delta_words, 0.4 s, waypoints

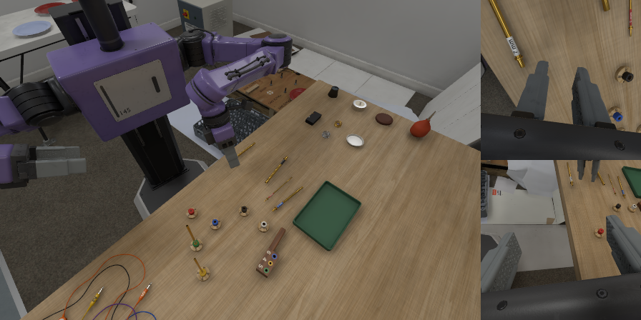R -347 379 296, 76 47 44, 63 -41 -65, 94. L -24 512 399, 26 94 -24, 28 -31 -91, 29. Camera 572, 0 79 61, 100 0 0

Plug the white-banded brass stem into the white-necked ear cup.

R tipaway 0 L right 33 down 8 away 64 tipaway 2 ccw 18 tipleft 24
